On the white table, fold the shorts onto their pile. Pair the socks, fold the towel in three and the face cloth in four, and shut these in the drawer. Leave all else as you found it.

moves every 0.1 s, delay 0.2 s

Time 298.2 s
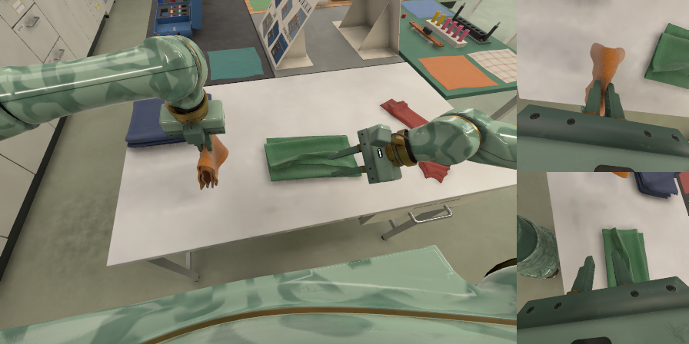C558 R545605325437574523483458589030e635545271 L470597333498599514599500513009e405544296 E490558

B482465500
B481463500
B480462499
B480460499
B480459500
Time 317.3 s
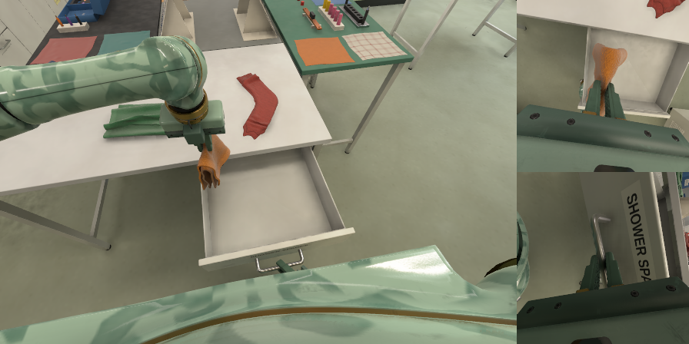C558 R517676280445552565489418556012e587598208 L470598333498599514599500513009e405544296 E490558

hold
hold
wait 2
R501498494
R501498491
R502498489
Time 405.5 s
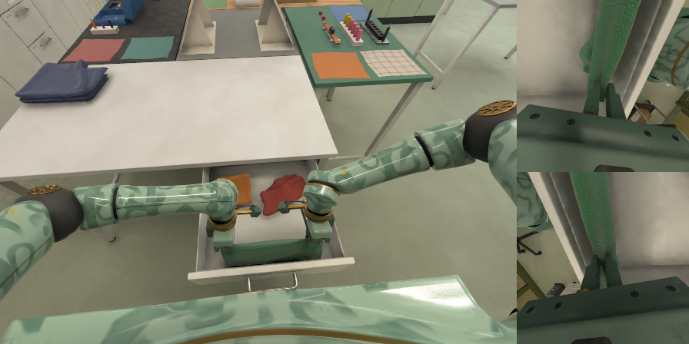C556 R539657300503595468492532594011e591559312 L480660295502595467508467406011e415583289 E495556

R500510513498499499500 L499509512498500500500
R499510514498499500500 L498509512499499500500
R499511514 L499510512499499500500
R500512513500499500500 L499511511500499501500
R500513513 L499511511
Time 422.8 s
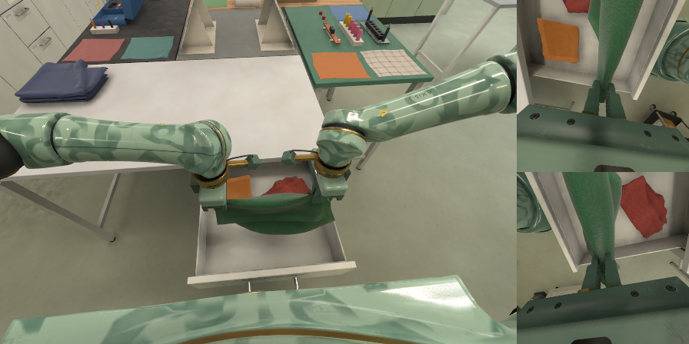C556 R537620316499600495492505600009e601530310 L479617311500600500508500400011e408552301 E495556

R494493493499501508500 L506459494
R494494494499501508500 L506463494499500500500
R495495494499501507500 L506467494
R496495494499500507500 L505470496
R496495495499500508500 L504475497
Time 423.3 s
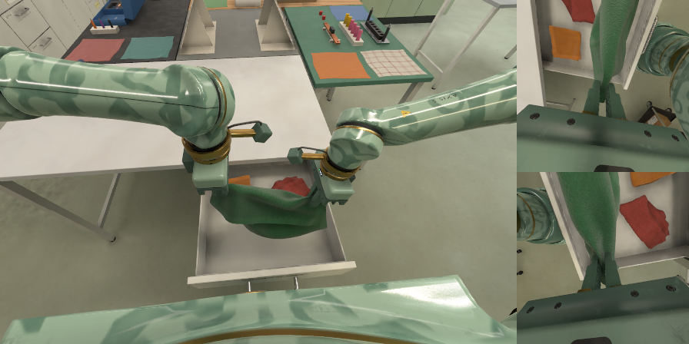C556 R533616312483598493493505600009e608532305 L483592307500600500508500400011e411530304 E495556

R496496497499501508500 L503480497
R497497498500501508500 L502486498
R498497498500500507510 L501491499
R499498498500500504503 L501495499
R499499499500500502505
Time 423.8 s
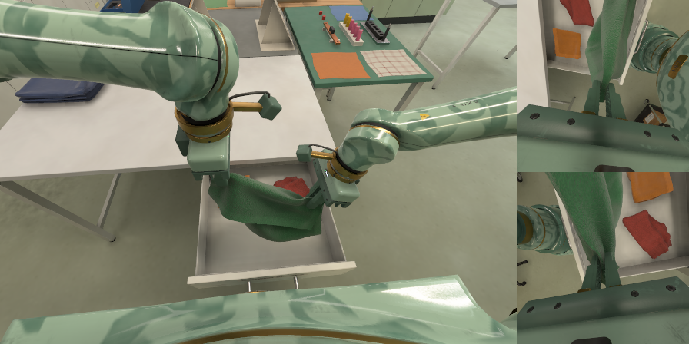C556 R531614310469595493493505600012e615535300 L485581306500600500508500400011e413522303 E495556

R500499500 L500499500
hold
L500499499
R500500499500500499512
R501499499
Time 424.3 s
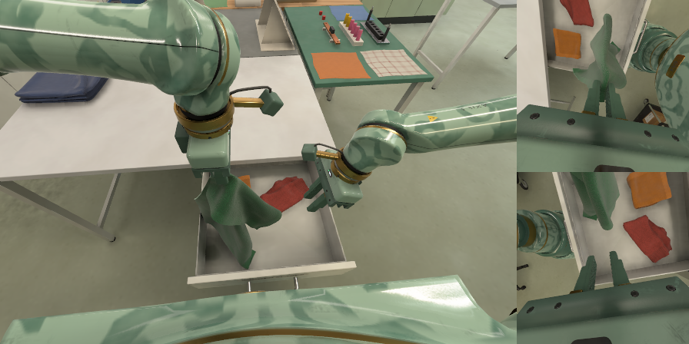C556 R531614309466594493492505600024e616535299 L485580306500600500508500400011e413522303 E495556

R501499500500500501500 L500499500
R502498500500500506500 L500497500
R503497500500501511500 L500495500
R506496500500501513500 L500493499
R508495499500500513497 L500491499
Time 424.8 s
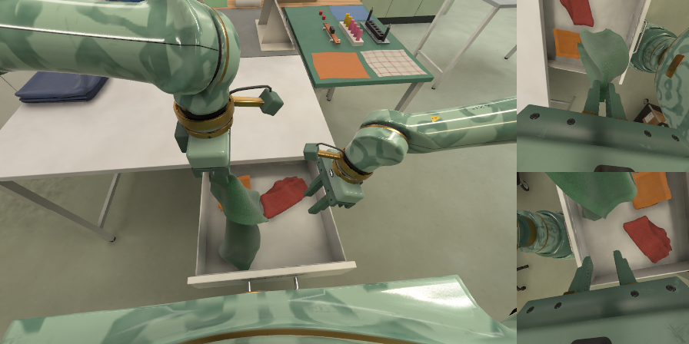C556 R532613309463593493492505600036e618536298 L485579306500600500508500400011e413521303 E495556

R511494500500500514500 L500488500
R514494500500500514500 L500486501
R518494500500501513500 L500484501
R520493500500501513500 L500482501e501492498
R523493500500500513500 L499481501
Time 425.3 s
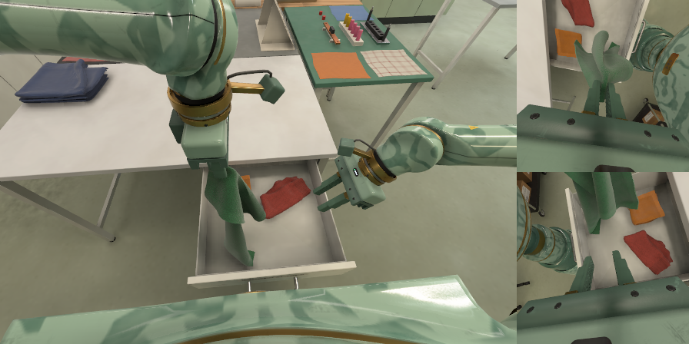C556 R538610310439579493492503600033e631540279 L485573306500600500508500400011e413516302 E495556

R524492500501500513497 L499480501
R526492500501500513500 L500478501
R526492500500500513500 L500478501
R516494500500500508500 L500486501
L500495500
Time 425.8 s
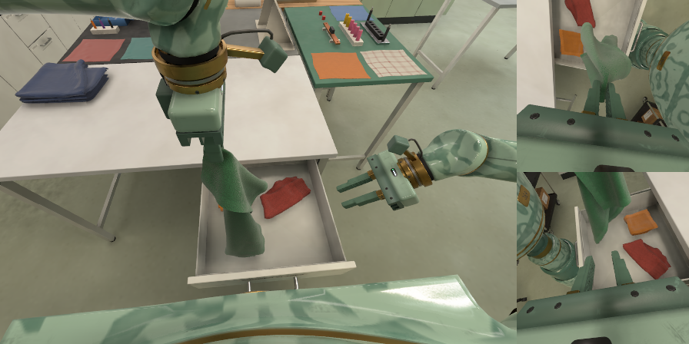C556 R551606310421561494492500600030e637541263 L485563307500600500508500400011e413510300 E495556

hold
R499500500500500500500
hold
hold
hold
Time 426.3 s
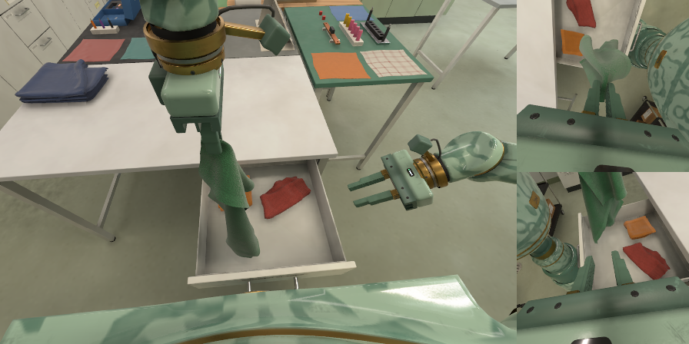C556 R554605310418557494492500600030e637541262 L485560307500600500508500400011e413509300 E495556

hold
hold
R500499499
hold
hold
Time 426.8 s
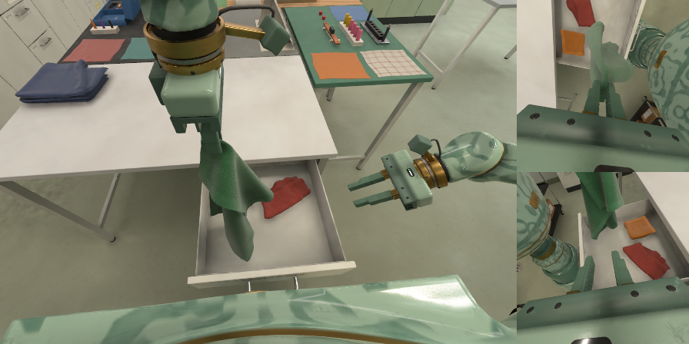C556 R554605310418558494492500600030e637541262 L485560307500600500508500400011e413509300 E495556

hold
hold
hold
hold
hold
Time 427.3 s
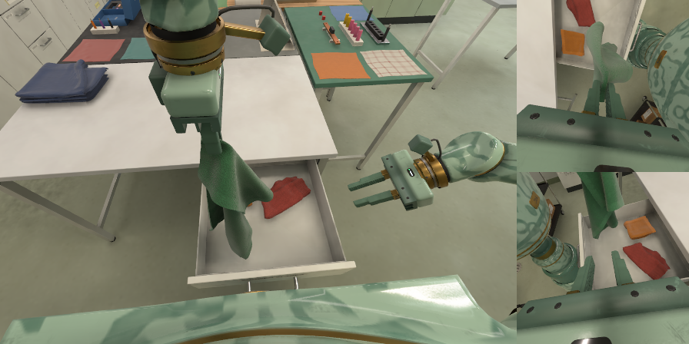C556 R554605310418558494492500600030e637541262 L485560307500600500508500400011e413509300 E495556

hold
hold
hold
hold
hold
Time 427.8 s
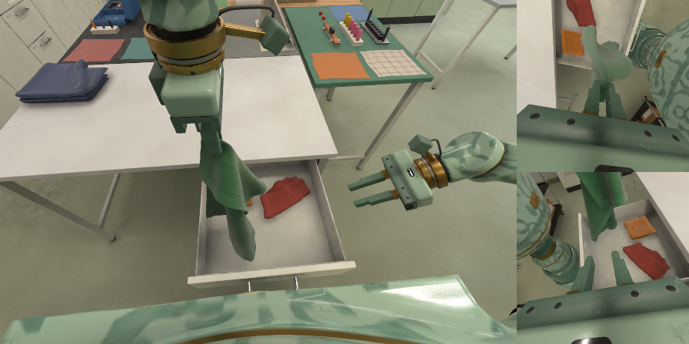C556 R554605310418558494492500600030e637541262 L485560307500600500508500400011e413509300 E495556

hold
hold
hold
hold
hold
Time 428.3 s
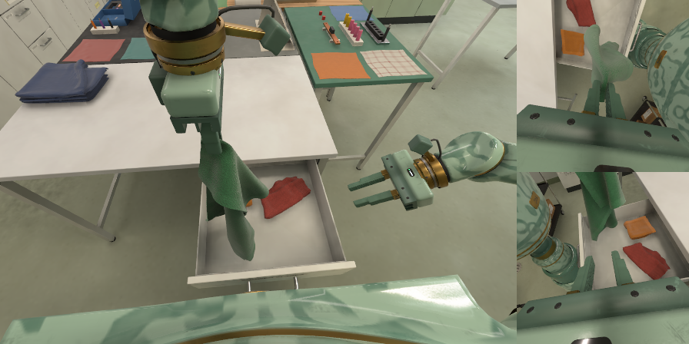C556 R554605310418558494492500600030e637541262 L485560307500600500508500400011e413509300 E495556

hold
hold
hold
hold
hold
